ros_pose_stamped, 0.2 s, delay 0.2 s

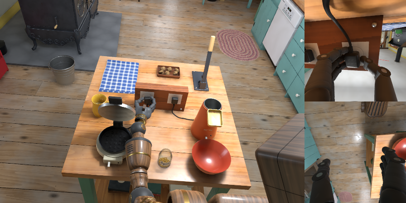R 435 -370 319, 0 0 -100, 0 100 0, 126, tips 0 -75 145, 23 74 147, 0 74 147, -23 74 147. L 836 334 101, 99 -12 -12, 13 98 12, 35, tips 0 21 146, 23 -24 148, 0 -32 148, -23 -27 148. Camera -121 341 1054, 71 -3 -71, 4 -100 8
right_pose: {position: {x: 0.4346, y: -0.3703, z: 0.3192}, orientation: {x: 0.000, y: 1.000, z: 0.000, w: 0.000}}
right_gripper: {position: 0.1261}
right_thumb: {thumb_x: 0.0000, thumb_y: -0.0753, thumb_z: 0.1451}
right_index: {index_x: 0.0230, index_y: 0.0736, index_z: 0.1467}
right_middle: {middle_x: 0.0000, middle_y: 0.0736, middle_z: 0.1467}
right_ring: {ring_x: -0.0230, ring_y: 0.0736, ring_z: 0.1467}
left_pose: {position: {x: 0.8359, y: 0.3336, z: 0.1013}, orientation: {x: 0.090, y: 0.742, z: 0.001, w: 0.665}}
left_gripper: {position: 0.0347}
left_thumb: {thumb_x: 0.0000, thumb_y: 0.0209, thumb_z: 0.1460}
left_index: {index_x: 0.0230, index_y: -0.0243, index_z: 0.1478}
left_middle: {middle_x: 0.0000, middle_y: -0.0316, middle_z: 0.1482}
left_ring: {ring_x: -0.0230, ring_y: -0.0267, ring_z: 0.1484}

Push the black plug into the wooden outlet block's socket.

right_pose: {position: {x: 0.4355, y: -0.3699, z: 0.3191}, orientation: {x: 0.000, y: 1.000, z: 0.000, w: 0.000}}
left_pose: {position: {x: 0.8374, y: 0.3344, z: 0.0996}, orientation: {x: 0.093, y: 0.742, z: 0.005, w: 0.664}}
left_gripper: {position: 0.0199}
left_thumb: {thumb_x: 0.0000, thumb_y: 0.0188, thumb_z: 0.1451}
left_index: {index_x: 0.0230, index_y: -0.0205, index_z: 0.1468}
left_middle: {middle_x: 0.0000, middle_y: -0.0256, middle_z: 0.1472}
left_ring: {ring_x: -0.0230, ring_y: -0.0244, ring_z: 0.1473}
